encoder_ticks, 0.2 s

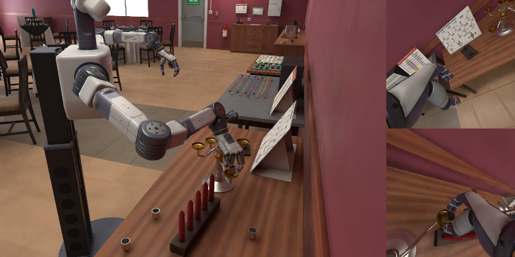R joints 58 50 -66 98 34 -100 103, 576 -356 176, 0 0 -100, 44 -90 0, 37, tips 14 21 124, 24 73 125, 7 72 125, -9 40 63, -22 39 58. L joints 39 104 -32 120 106 -54 -4, 430 400 373, 0 0 -100, -91 42 0, 55, tips 15 -12 125, 24 -82 125, 6 -82 126, -10 -40 66, -21 -39 59. Torso joints 720. Base. Camera 223 -1291 769, 19 90 -40, 98 -20 2
2707,2622,1292,3163,2437,905,3224,37,14,21,124,24,73,125,7,72,125,-9,40,63,-22,39,58,2493,3235,1679,3412,3253,1434,1998,55,15,-12,125,24,-82,125,6,-82,126,-10,-40,66,-21,-39,59,720,0,0,2048

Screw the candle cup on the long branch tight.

2697,2674,1286,3207,2437,1012,3108,36,15,21,124,24,73,125,7,73,125,-10,40,65,-21,40,58,2493,3236,1679,3413,3253,1434,1999,55,15,-12,125,24,-82,125,6,-82,126,-10,-40,66,-22,-39,59,720,0,0,2048
